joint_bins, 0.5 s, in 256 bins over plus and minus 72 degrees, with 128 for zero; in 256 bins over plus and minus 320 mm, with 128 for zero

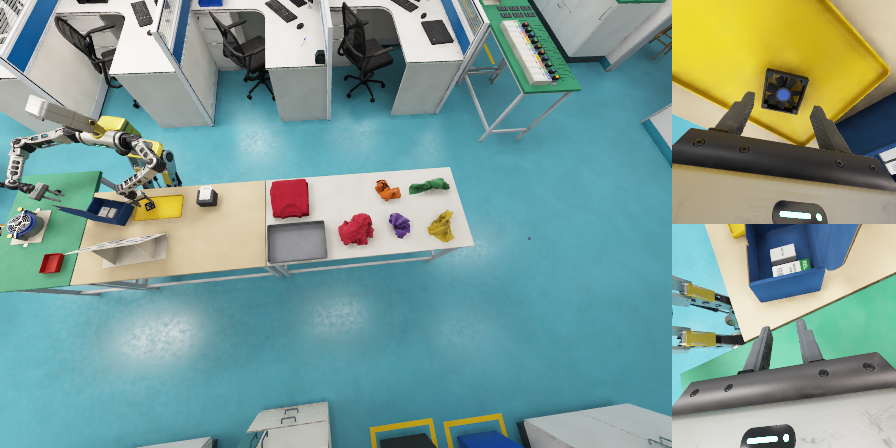R joints 95 64 -98 84 -43 74 -78, 475 -258 150, 0 71 -71, 100 0 1, 32. L joints 108 56 -118 115 -87 74 -89, 397 244 59, 0 0 -100, 59 -81 0, 74. Torso joints 348. Base. Camera 942 1683 1682, -34 -1 -94, -13 99 4

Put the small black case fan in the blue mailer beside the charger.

128 128 128 128 128 128 128 75 119 126 125 125 120 120 130 172 128 128 128 128
